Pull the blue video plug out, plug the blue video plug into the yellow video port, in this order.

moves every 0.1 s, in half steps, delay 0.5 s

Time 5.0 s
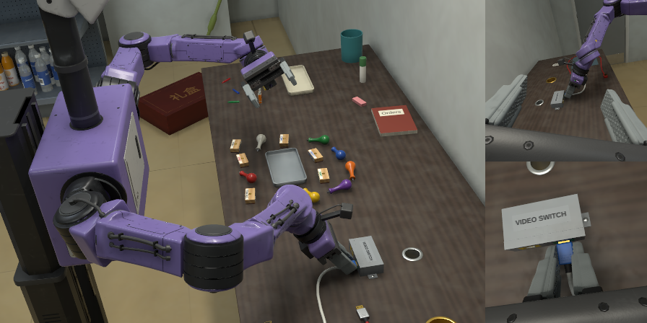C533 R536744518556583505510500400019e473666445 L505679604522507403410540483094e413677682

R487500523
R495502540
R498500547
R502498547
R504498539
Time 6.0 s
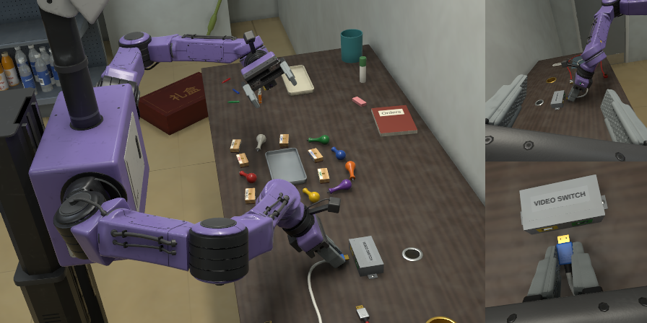C533 R531744527556583505510500400019e476665451 L505679604522507403410540483094e413677682

R504500500
R509500500
R511500501
R513500501
R516500503
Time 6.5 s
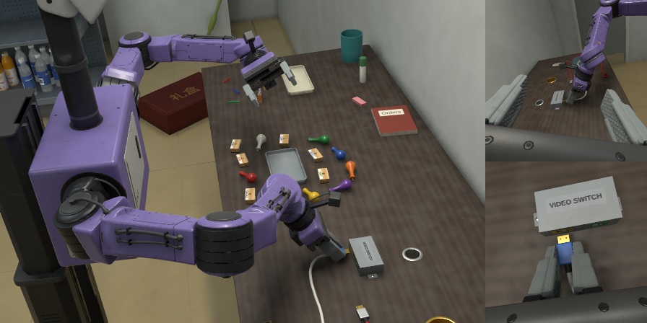C533 R532744529556583505510500400019e477665453 L505679604522507403410540483094e413677682

R521500503
R523500502
R526500501
hold
hold
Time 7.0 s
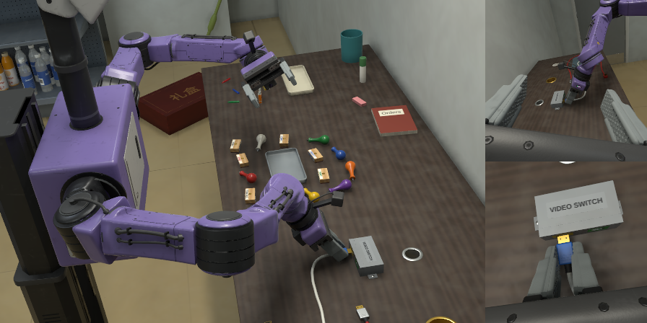C533 R534744529555583505510500400019e477665454 L505679604522507403410540483094e413677682

R511500501
R506500501
R503500499
R498500499
R496500498
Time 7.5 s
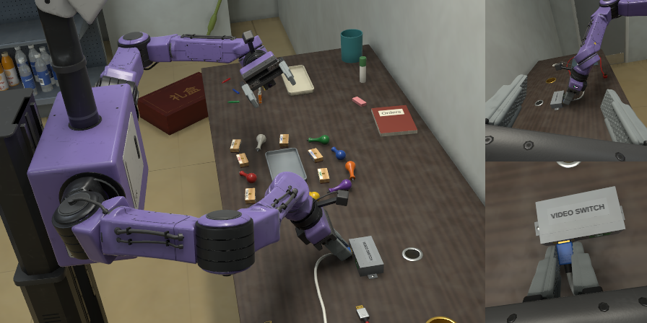C533 R535744529554584505510500400019e478666454 L505679604522507403410540483094e413677682

hold
hold
hold
R497500501500500500526
hold
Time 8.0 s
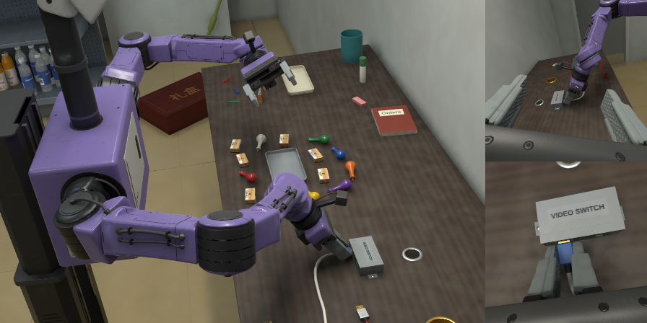C533 R535744529556583505510500400019e478666454 L505679604522507403410540483094e413677682

hold
hold
R496492498
R490478498
R478454496
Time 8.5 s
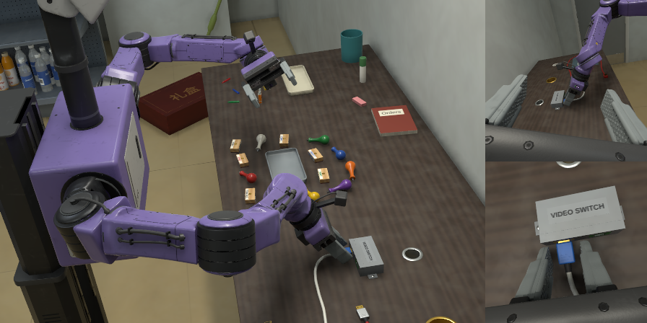C533 R535744529556583505510500400045e478666454 L505679604522507403410540483094e413677682

R462428496
R451410497
R443402495
R447410495
R456428495
R470452497
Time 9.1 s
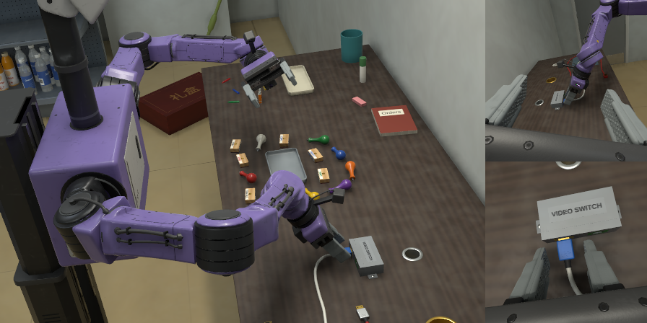C533 R533740529556583506510500400045e476662452 L505679604522507403410540483094e413677682

R483476499
R494490499
hold
hold
hold
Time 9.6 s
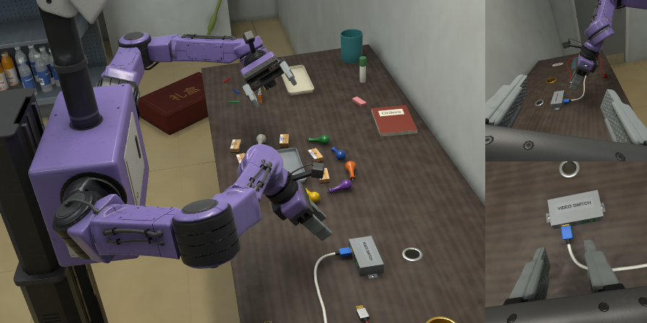C533 R523722528556583506510500400045e470653447 L505679604522507403410540483094e413677682

hold
hold
hold
hold
hold
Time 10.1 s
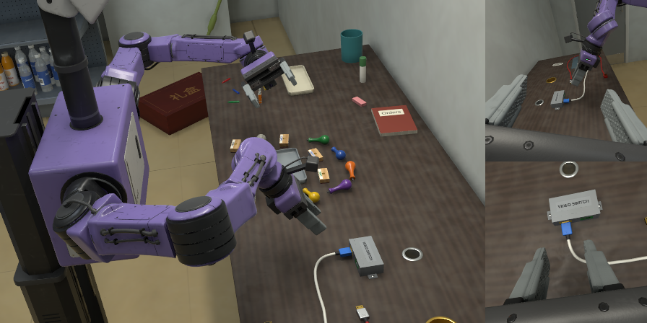C533 R521720528556583505510500400045e470652447 L505679604522507403410540483094e413677682

hold
hold
hold
hold
hold
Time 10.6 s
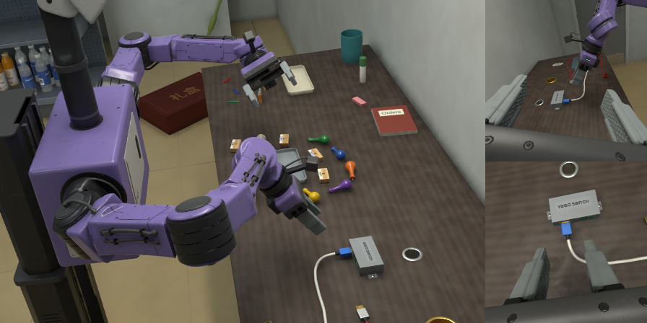C533 R521720528556583505510500400045e470652447 L505679604522507403410540483094e413677682

done
